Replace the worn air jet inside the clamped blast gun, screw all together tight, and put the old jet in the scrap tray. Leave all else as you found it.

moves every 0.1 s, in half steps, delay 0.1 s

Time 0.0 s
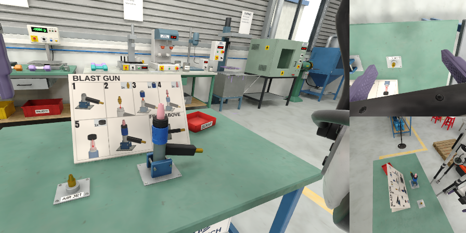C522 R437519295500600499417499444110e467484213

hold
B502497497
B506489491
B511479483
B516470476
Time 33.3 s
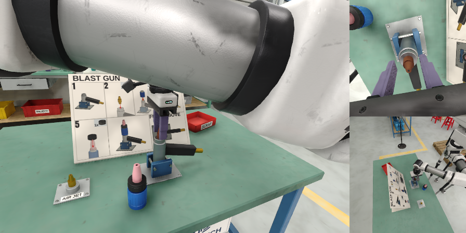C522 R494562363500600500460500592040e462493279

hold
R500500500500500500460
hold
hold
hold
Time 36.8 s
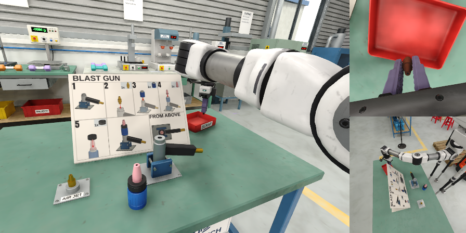C522 R542572453500600499537501593016e515508368

hold
hold
hold
hold
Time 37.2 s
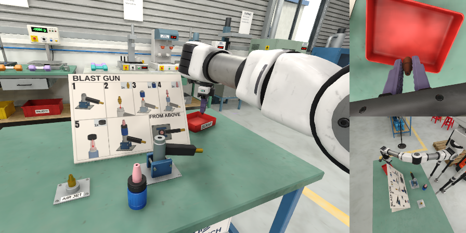C522 R541573455500600500538500593016e516509368

R498500499
hold
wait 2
R496522500
R494546499
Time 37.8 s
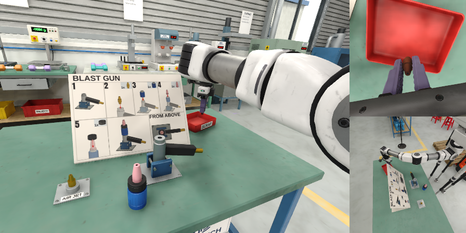C522 R541573455500600500538500593016e516509368

R492566498
R493568497
R495554497
R498536499502500501521
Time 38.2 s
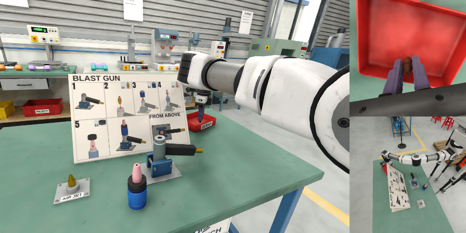C522 R539586454500600499538500593016e516515368

R500516500
hold
hold
hold
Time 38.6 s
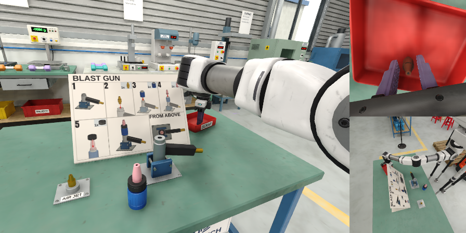C522 R539589454500600500537500593037e516517368

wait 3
R500476500500498500500
R500448500500494500500
R501414494500490500500
R504398482498488499500
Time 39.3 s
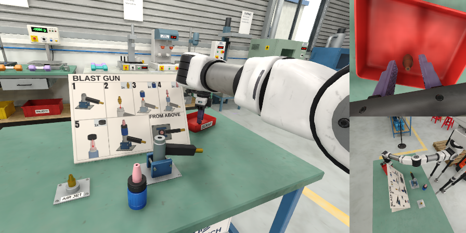C522 R539584454500600500536500593037e515514368

R511396459498486499500
R518408438500486500500
R521418419500486500500
R519426409499486497500
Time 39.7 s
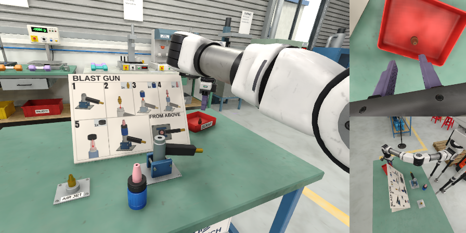C522 R541565447500600501527500596037e507503363

R504434402499484497500e430456442
R486446398498484499500e427466434
R459466401498486499500
R436484407498486499500
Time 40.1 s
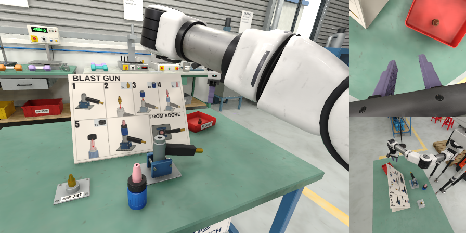C522 R542551428500600501517499598037e493493352

R418502417498486499500
R408510423498486499500
R404516428498486499500
R403516429498484499500
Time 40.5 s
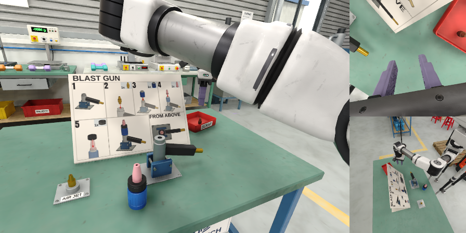C522 R527550410500600501508499600037e478491334

R404516428498484499500
R404516428498486499500
R406516428498486499500e462512402
R406516428500486500500e469516403
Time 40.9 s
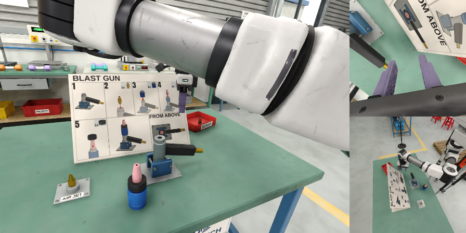C522 R508554396500600500497500600037e468491315

R406516428500486500500
R404516428500486500500
R406520428497486501500
R406524427497486501500
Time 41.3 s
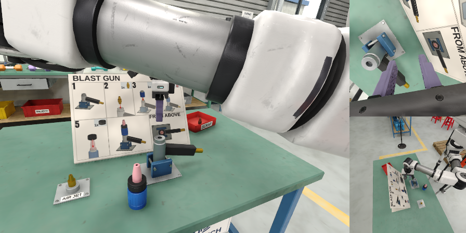C522 R489557382500600501487499599037e462494295

R409528426500486500500
R411532427500486500500
R414536426500486500500
R414538426499486502500
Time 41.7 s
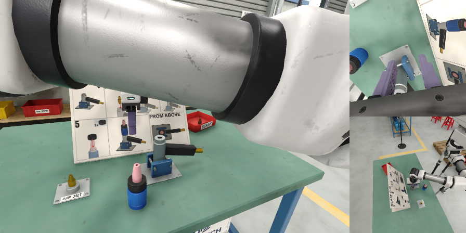C522 R471562367501600500478500597037e461496277

R414540426499484502500
R414540426499484502500e510526436
R415540427500486500500
R419538428500488500500
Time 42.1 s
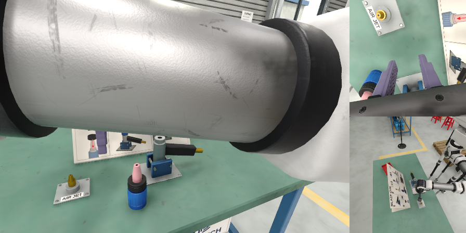C522 R453570352500600500468500595037e463500263

R434530442500490500500
R453520460499492502500
R476510480
R493504492
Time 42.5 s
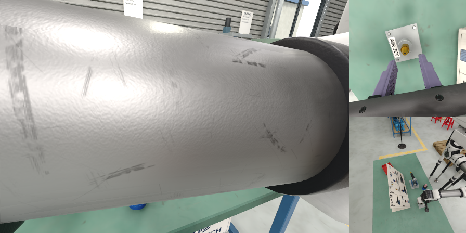C522 R440576340500600500461500592037e465504255

hold
R500500500
hold
R499510502
R500528500
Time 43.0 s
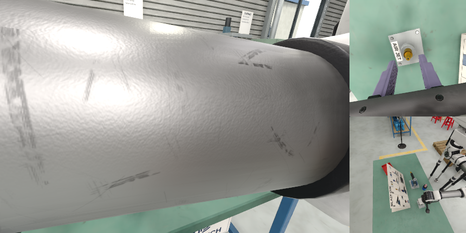C522 R439577339500600500460500592037e465504254

R502542501
R502546501
R500540500
R502534501
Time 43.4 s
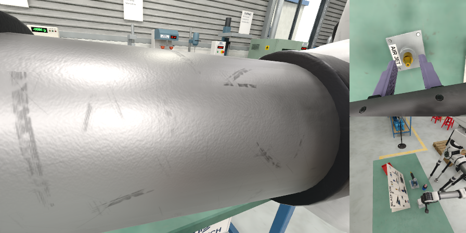C522 R439583340500600500460500592037e465508255

R502522501
R500510500
hold
hold
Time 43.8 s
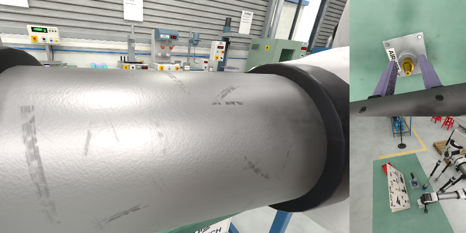C522 R439588340500600500460500592037e465510256

R500500500500498500462
hold
hold
hold
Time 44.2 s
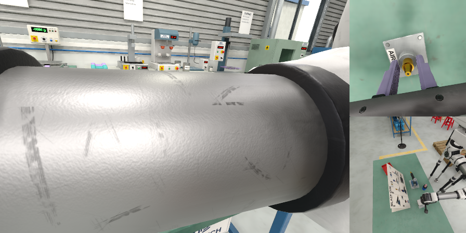C522 R439588340500600500460500591022e465510256

hold
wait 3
R502476501
R504450502
R520424509
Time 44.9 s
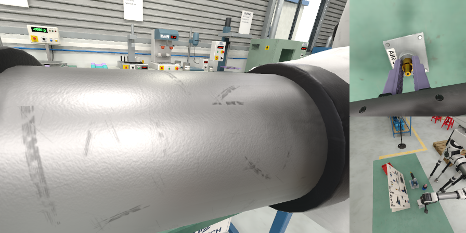C522 R439587340500600500460500591016e465509255

R542416518
R568422530
R584434538e499466517
R591442541e496474522
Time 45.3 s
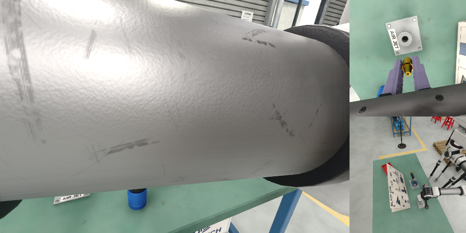C522 R447572343499600500459500591016e465501256

R593442542501500498500e496472527
R594444540
R594444540
R596448539
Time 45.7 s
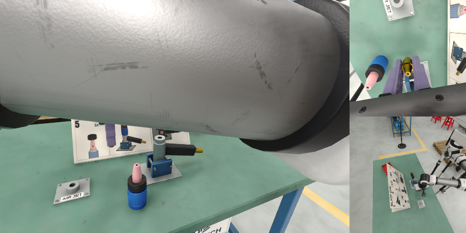C522 R465560351499600500459500591016e465494261

R599456538499500497500
R597476533
R589494527
R563514521
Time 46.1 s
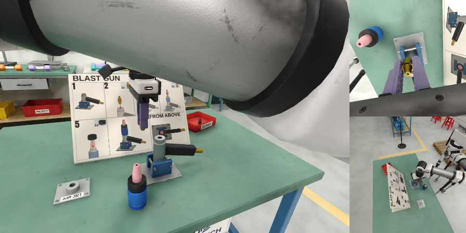C522 R485552358500600500459500591016e464488271

R534526516
R511522510
R503510504
hold
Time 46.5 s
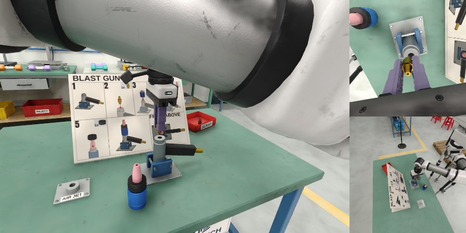C522 R493556361500600500460501591016e463488277

R500500500
hold
R500508504
R500520509
R500528509
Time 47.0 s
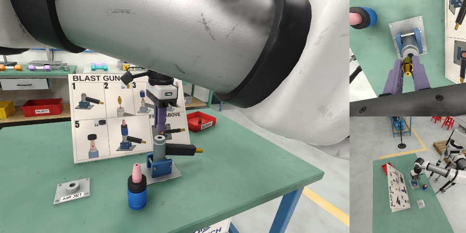C522 R493556362500600500459500591016e463488277

R499526506
R501522503
R500520500
R500516500
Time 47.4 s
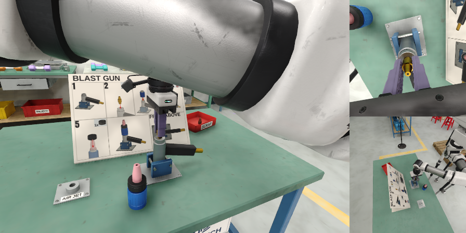C522 R494561363501600500459500591016e463491279

R500508500
hold
hold
R498502499500502500523
hold
